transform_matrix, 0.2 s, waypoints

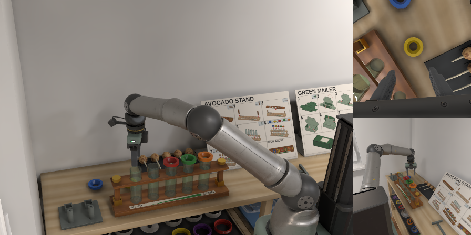R 448 -441 134, 0 0 -100, -39 -92 0, 60. Base. Camera 764 865 985, -30 -84 -45, -95 33 3
matrix: 0.920 -0.392 -0.002 0.448 -0.392 -0.920 -0.001 -0.441 -0.001 0.002 -1.000 0.134; gripper: 0.060
base: 0.000 0.000 0.000

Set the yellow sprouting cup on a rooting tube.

matrix: 0.898 -0.439 -0.002 0.460 -0.439 -0.898 -0.001 -0.450 -0.001 0.002 -1.000 0.107; gripper: 0.066
